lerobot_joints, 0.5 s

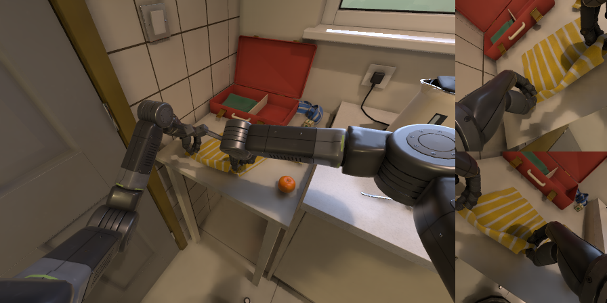R joints 98 1 -102 81 61 -75 99, 534 97 869, -7 12 -99, 98 -18 -9, 0, tips 16 43 122, 23 56 125, 6 54 124, -10 43 56, -22 42 51. L joints 46 22 -8 89 33 -96 -9, 580 273 865, -8 3 -100, -94 33 9, 0, tips 17 -43 122, 24 -57 125, 6 -56 124, -10 -43 56, -22 -42 51. Torso joints 241. Base. Head 13 38. Camera 122 21 1335, 71 18 -68, 23 -97 -2
{"right_j1.pos": 97.6, "right_j2.pos": 1.2, "right_j3.pos": -101.8, "right_j4.pos": 80.7, "right_j5.pos": 61.5, "right_j6.pos": -75.5, "right_j7.pos": 99.3, "right_grip.pos": 0, "right_thumb_x.pos": 16.1, "right_thumb_y.pos": 43.2, "right_thumb_z.pos": 121.9, "right_index_x.pos": 23.1, "right_index_y.pos": 56.0, "right_index_z.pos": 124.8, "right_middle_x.pos": 6.0, "right_middle_y.pos": 54.2, "right_middle_z.pos": 123.7, "right_ring_x.pos": -10.0, "right_ring_y.pos": 43.3, "right_ring_z.pos": 55.7, "right_little_x.pos": -21.9, "right_little_y.pos": 42.0, "right_little_z.pos": 51.0, "left_j1.pos": 46.3, "left_j2.pos": 21.7, "left_j3.pos": -7.6, "left_j4.pos": 89.2, "left_j5.pos": 32.7, "left_j6.pos": -95.8, "left_j7.pos": -8.9, "left_grip.pos": 0, "left_thumb_x.pos": 16.5, "left_thumb_y.pos": -43.3, "left_thumb_z.pos": 122.1, "left_index_x.pos": 23.5, "left_index_y.pos": -56.5, "left_index_z.pos": 124.7, "left_middle_x.pos": 5.7, "left_middle_y.pos": -56.3, "left_middle_z.pos": 124.1, "left_ring_x.pos": -9.8, "left_ring_y.pos": -42.6, "left_ring_z.pos": 55.9, "left_little_x.pos": -22.0, "left_little_y.pos": -41.6, "left_little_z.pos": 51.0, "t1.pos": 241.0, "forward.pos": 0.0, "left.pos": 0.0, "turn_left.pos": 0.0, "pan.pos": 13.1, "tilt.pos": 38.0}

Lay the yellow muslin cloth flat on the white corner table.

{"right_j1.pos": 97.5, "right_j2.pos": 1.2, "right_j3.pos": -101.8, "right_j4.pos": 80.7, "right_j5.pos": 61.4, "right_j6.pos": -75.4, "right_j7.pos": 99.3, "right_grip.pos": 20, "right_thumb_x.pos": 15.0, "right_thumb_y.pos": 29.1, "right_thumb_z.pos": 124.2, "right_index_x.pos": 23.3, "right_index_y.pos": 64.1, "right_index_z.pos": 124.8, "right_middle_x.pos": 6.5, "right_middle_y.pos": 64.5, "right_middle_z.pos": 125.0, "right_ring_x.pos": -10.0, "right_ring_y.pos": 41.6, "right_ring_z.pos": 61.4, "right_little_x.pos": -21.0, "right_little_y.pos": 38.9, "right_little_z.pos": 58.6, "left_j1.pos": 46.2, "left_j2.pos": 21.7, "left_j3.pos": -7.6, "left_j4.pos": 89.2, "left_j5.pos": 32.6, "left_j6.pos": -95.8, "left_j7.pos": -9.0, "left_grip.pos": 20, "left_thumb_x.pos": 15.2, "left_thumb_y.pos": -28.8, "left_thumb_z.pos": 124.4, "left_index_x.pos": 23.4, "left_index_y.pos": -63.1, "left_index_z.pos": 125.7, "left_middle_x.pos": 6.4, "left_middle_y.pos": -64.3, "left_middle_z.pos": 125.4, "left_ring_x.pos": -9.7, "left_ring_y.pos": -41.0, "left_ring_z.pos": 63.6, "left_little_x.pos": -21.7, "left_little_y.pos": -39.5, "left_little_z.pos": 56.9, "t1.pos": 240.9, "forward.pos": 0.0, "left.pos": 0.0, "turn_left.pos": 0.0, "pan.pos": 13.0, "tilt.pos": 38.2}
